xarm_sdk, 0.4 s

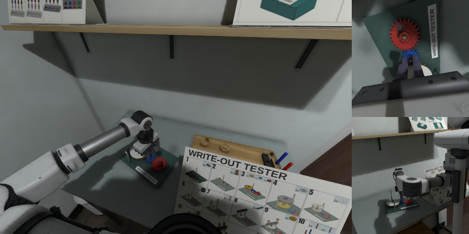R 578 204 952, 0 0 -100, -91 42 0, 15. Base. Camera 255 15 1474, 77 14 -63, 17 -98 0
arm.set_servo_cartesian([578.0, 203.9, 952.1, -179.8, 0.2, -115.0])
arm.set_gripper_position(113)
base.move(0.0, 0.0, 0.0)

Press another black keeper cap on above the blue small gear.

arm.set_servo_cartesian([578.2, 204.3, 938.1, -179.8, 0.3, -115.0])
arm.set_gripper_position(0)
base.move(-0.2, -0.2, 0.0)
